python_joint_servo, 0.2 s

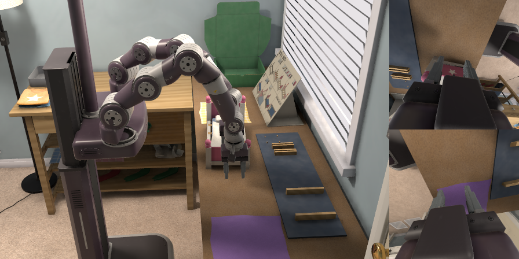R joints 8 49 -3 109 1 24 -95, 473 -248 919, 4 0 -100, 100 -7 4, 50. L joints -31 50 15 70 0 43 -63, 487 -71 919, 1 -1 -100, -100 7 -1, 50. Torso joints 757. Base. Camera 241 -1549 1876, 6 86 -50, 100 -8 -2
right.servo_j([0.145, 0.852, -0.060, 1.896, 0.021, 0.415, -1.663])
right.gripper.move(0.050)
left.servo_j([-0.547, 0.881, 0.265, 1.230, -0.001, 0.747, -1.093])
left.gripper.move(0.050)
torso.move(0.757)
base.move(0.000, 0.000, 0.000)

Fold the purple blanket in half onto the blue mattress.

right.servo_j([0.159, 0.936, -0.032, 1.845, 0.003, 0.360, -1.660])
left.servo_j([-0.557, 0.977, 0.269, 1.166, 0.006, 0.719, -1.089])
